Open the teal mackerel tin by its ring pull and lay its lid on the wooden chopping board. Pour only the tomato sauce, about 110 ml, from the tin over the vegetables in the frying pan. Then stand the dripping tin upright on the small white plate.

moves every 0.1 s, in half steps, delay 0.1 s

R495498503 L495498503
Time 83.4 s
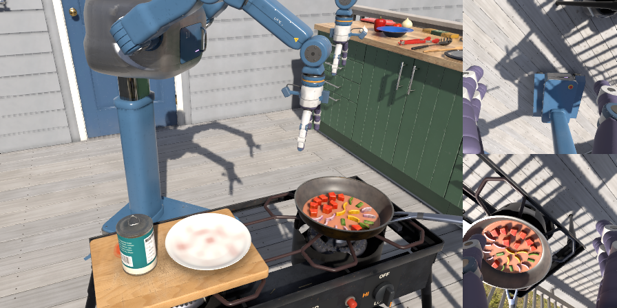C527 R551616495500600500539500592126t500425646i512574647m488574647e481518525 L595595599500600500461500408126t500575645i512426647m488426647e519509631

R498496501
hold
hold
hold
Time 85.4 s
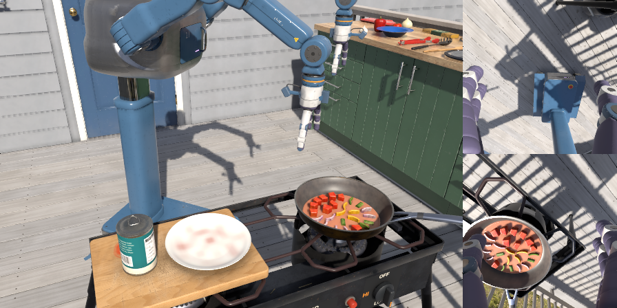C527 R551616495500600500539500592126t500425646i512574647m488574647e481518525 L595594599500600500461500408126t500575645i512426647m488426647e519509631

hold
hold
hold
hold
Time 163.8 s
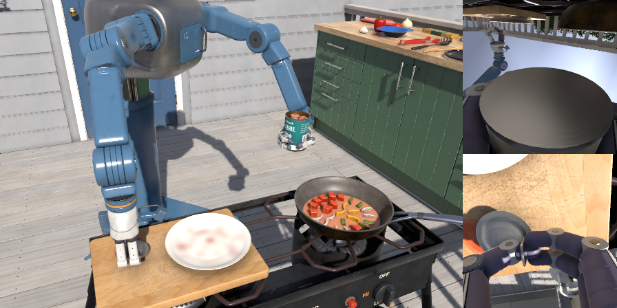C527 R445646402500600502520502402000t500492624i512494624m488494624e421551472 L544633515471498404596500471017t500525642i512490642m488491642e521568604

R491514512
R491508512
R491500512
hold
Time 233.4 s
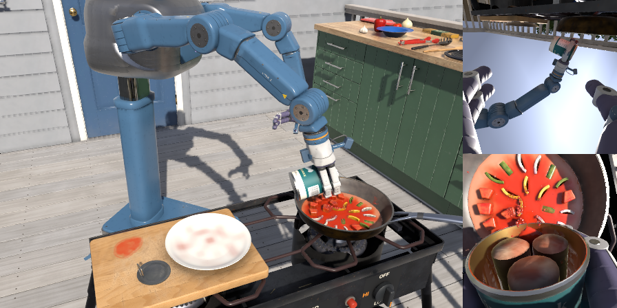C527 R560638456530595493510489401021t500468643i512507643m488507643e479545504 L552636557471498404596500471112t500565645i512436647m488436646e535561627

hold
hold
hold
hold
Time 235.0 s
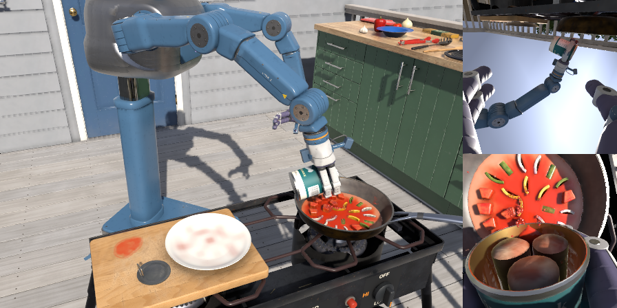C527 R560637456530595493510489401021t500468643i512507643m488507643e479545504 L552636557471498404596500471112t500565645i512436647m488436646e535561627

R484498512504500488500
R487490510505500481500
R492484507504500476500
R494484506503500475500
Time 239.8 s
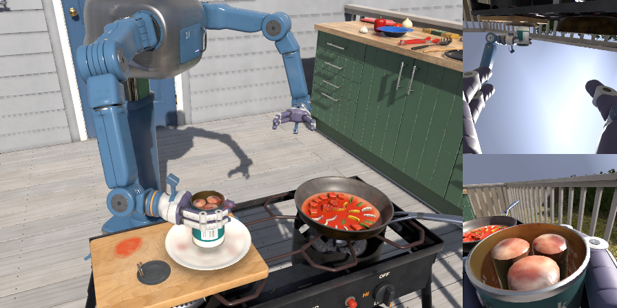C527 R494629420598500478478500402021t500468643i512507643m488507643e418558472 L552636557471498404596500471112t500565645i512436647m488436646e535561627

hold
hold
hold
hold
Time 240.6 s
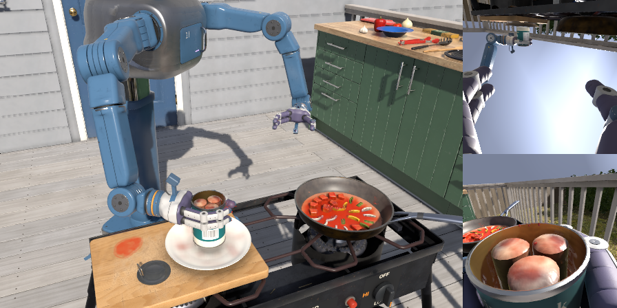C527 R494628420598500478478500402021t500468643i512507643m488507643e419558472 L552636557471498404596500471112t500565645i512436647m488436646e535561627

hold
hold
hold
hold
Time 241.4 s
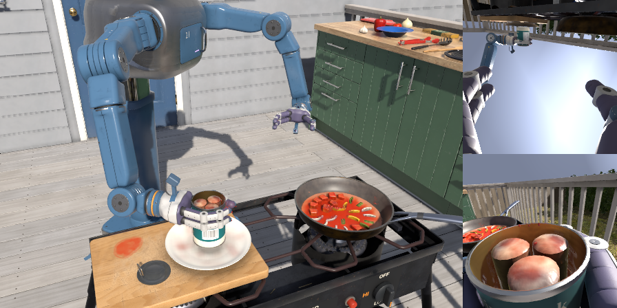C527 R494629420598500478478500402021t500468643i512507643m488507643e419558472 L552636557471498404596500471112t500565645i512436647m488436646e535561627

R497504502
R495502503
R494500501
R494498501
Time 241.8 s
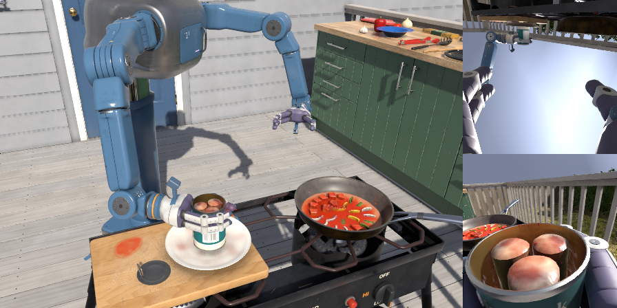C527 R494631420598500478478500402021t500468643i512507643m488507643e421559472 L552636557471499404596500471112t500565645i512436647m488436646e535561627

R495498503
hold
R497496502
R497496502
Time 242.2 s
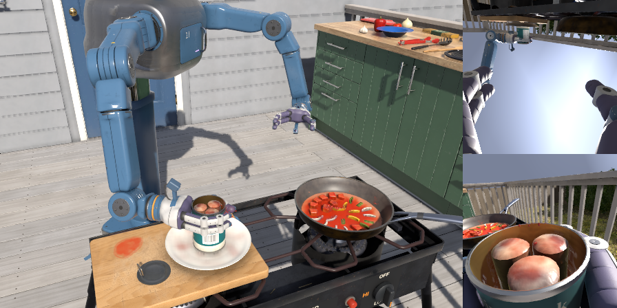C527 R494632420598500478478500402021t500468643i512507643m488507643e423560472 L552636557471498404596500471112t500565645i512436647m488436646e535561627

R495498503
hold
R494496501
R496498500
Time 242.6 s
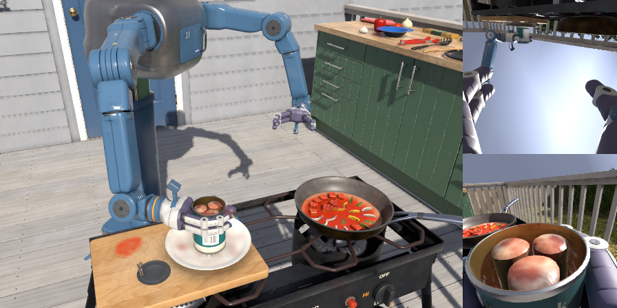C527 R494633420598500478478500402021t500468643i512507643m488507643e424561473 L552636557471498404596500471112t500565645i512436647m488436646e535561627

R497498502
hold
R497494502
hold
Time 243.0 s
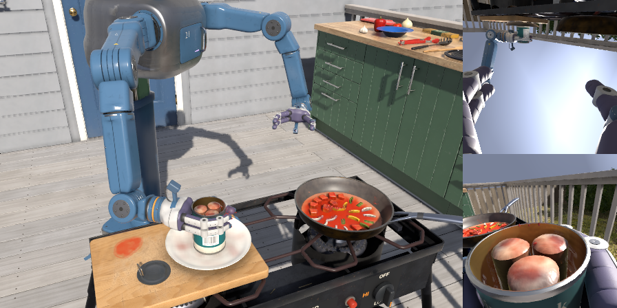C527 R494633420598500478478500402021t500468643i512507643m488507643e424562473 L551636558471498404596500471112t500565645i512436647m488436646e535561627

hold
L495496503
hold
hold
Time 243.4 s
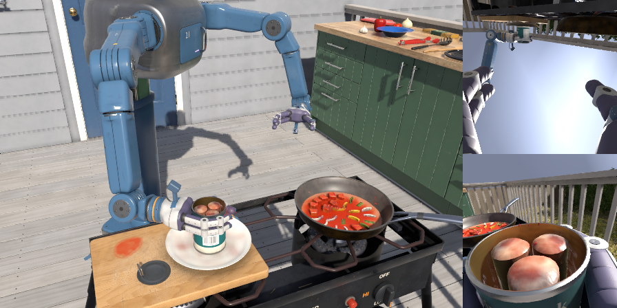C527 R495633420598500478478500402021t500468643i512507643m488507643e424561473 L551636558471498404596500471112t500565645i512436647m488436646e535561627

hold
hold
hold
hold
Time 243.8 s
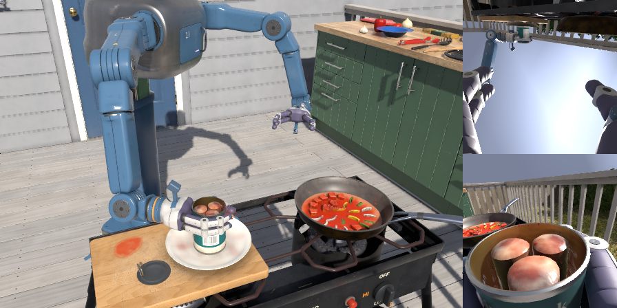C527 R495633420598500478478500402021t500468643i512507643m488507643e424561473 L551636558471498404596500471112t500565645i512436647m488436646e535561627

hold
hold
hold
hold
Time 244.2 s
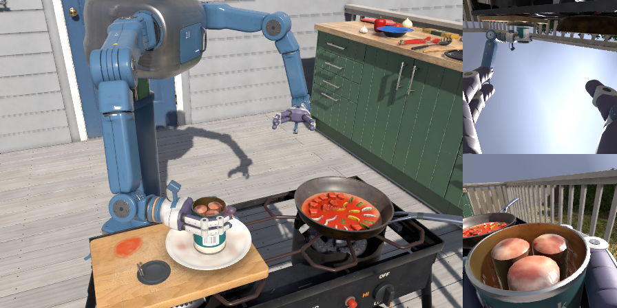C527 R495633420598500478478500402021t500468643i512507643m488507643e424561473 L551636558471498404596500471112t500565645i512436647m488436646e535561627

hold
hold
Rt500523494i500482493m500483493
Rt500509499i500493498m500493498
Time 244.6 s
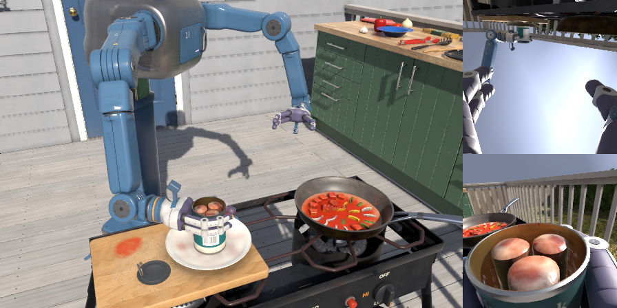C527 R495633420598500478478500402021t500468643i512507643m488507643e424561473 L551636558471498404596500471112t500565645i512436647m488436646e535561627

Rt500499500i500501500m500501500
Rt500498500i500502500m500503500
Rt500497500i500504500m500504500
Rt500485501i500528501m500526502
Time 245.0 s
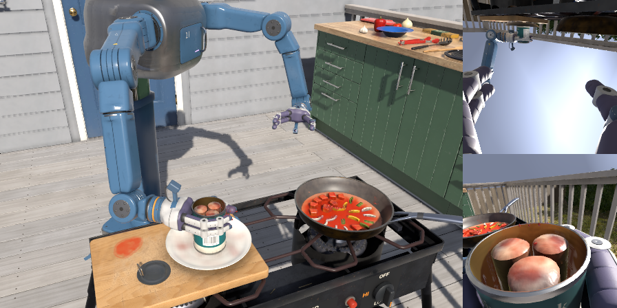C527 R495633420598500478478500402027t500465643i512510644m488510644e424561473 L551636558471498404596500471112t500565645i512436647m488436646e535561627

Rt500469500i500547500m500544501
Rt500453496i500551500m500551501
Rt500469499i500542501m500543501
Rt500489501i500523501m500525501
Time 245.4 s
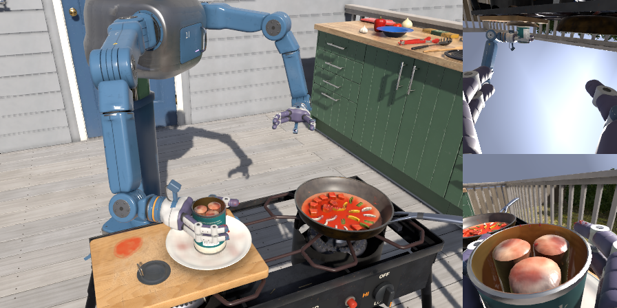C527 R495633420598500478478500402108t500429644i512555646m488553647e424561473 L551636558471498404596500471112t500565645i512436647m488436646e535561627

Rt500502503i500511501m500513500
Rt500503502i500505500m500505499
hold
Rt500501500
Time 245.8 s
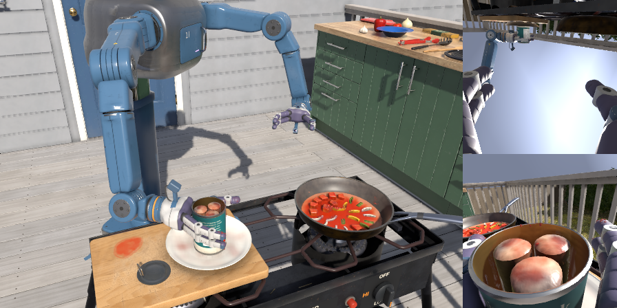C527 R495633420598500478478500402126t500424645i512573647m488573647e424561473 L551636558471498404596500471112t500565645i512436647m488436646e535561627

Rm500501500
hold
R492494502
R483492506498498501500
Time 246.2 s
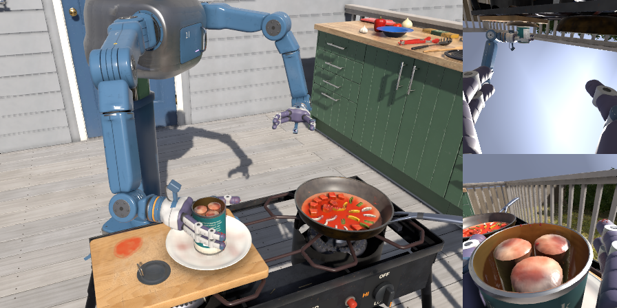C527 R495633420598500478478500402126t500425645i512574647m488574647e424561473 L551636558471498404596500471112t500565645i512436647m488436646e535561627

R467490508498494501500
R448488510500490500500
R433484513500486500500
R425482511500484500500
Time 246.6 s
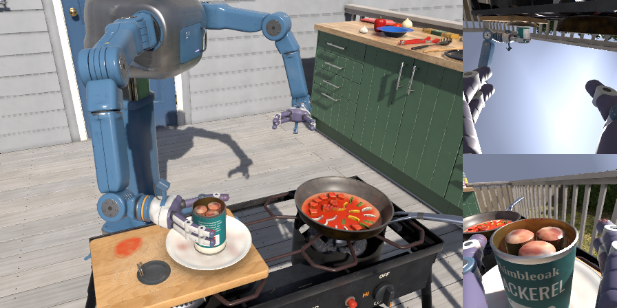C527 R487632422599500483483500401126t500425645i512574647m488574647e418561472 L551636558471498404596500471112t500565645i512436647m488436646e535561627

R420482506500484500500
R418482503500482500500
R420482499500482500500
R422482495500484500500
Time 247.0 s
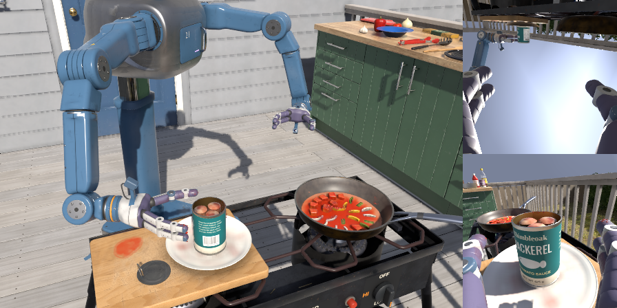C527 R470630423600500496496500400126t500425645i512574647m488574647e407562473 L551636558471498404596500471112t500565645i512436647m488436646e535561627

R432484492500486500500
R446488493500488500500
R463490497500492500500
R479492501499496498500
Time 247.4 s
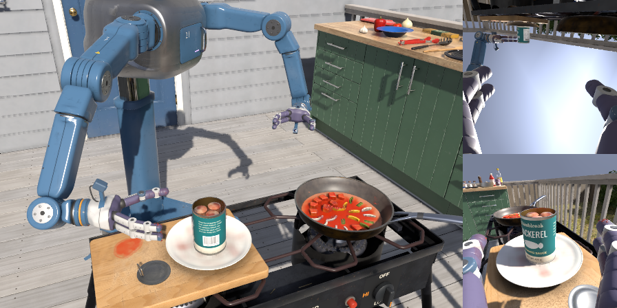C527 R458628421600501506506500400126t500425645i512574647m488574647e407568473 L551636558471498404596500471112t500565645i512436647m488436646e535561627

hold
hold
hold
hold
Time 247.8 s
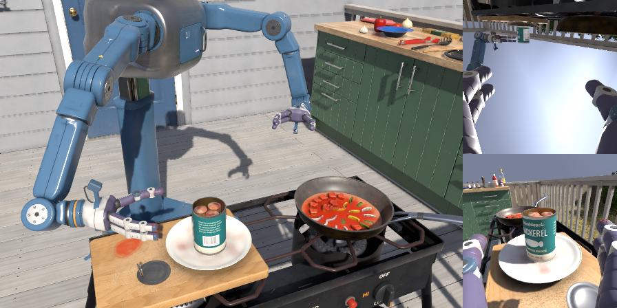C527 R455627421600500508508500400126t500425645i512574647m488574647e408571473 L551636558471498404596500471112t500565645i512436647m488436646e535561627

hold
hold
hold
hold
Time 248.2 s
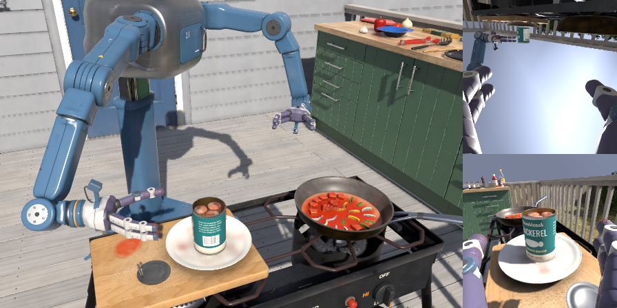C527 R455627421600500507507500400126t500425645i512574647m488574647e408571473 L551636558471498404596500471112t500565645i512436647m488436646e535561627

hold
hold
hold
hold
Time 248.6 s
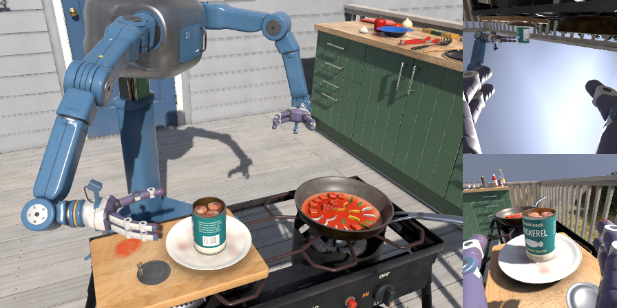C527 R455627421600500507507500400126t500425645i512574647m488574647e408571473 L551636558471498404596500471112t500565645i512436647m488436646e535561627

hold
hold
hold
hold
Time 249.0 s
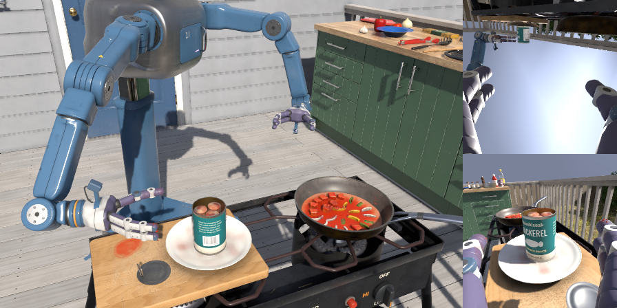C527 R455627421600500507507500400126t500425645i512574647m488574647e408571473 L551636558471498404596500471112t500565645i512436647m488436646e535561627

hold
hold
hold
hold
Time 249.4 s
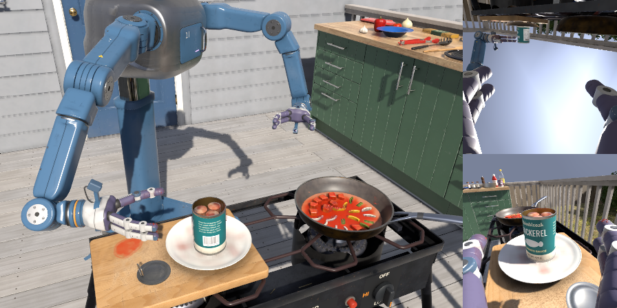C527 R455627421600500507507500400126t500425645i512574647m488574647e408571473 L551636558471498404596500471112t500565645i512436647m488436646e535561627

hold
hold
hold
hold
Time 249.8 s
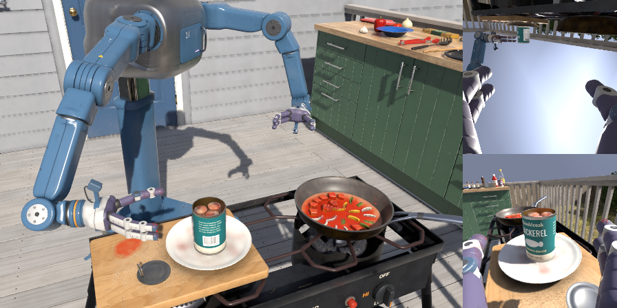C527 R455627421600500507507500400126t500425645i512574647m488574647e408571473 L551636558471498404596500471112t500565645i512436647m488436646e535561627

done
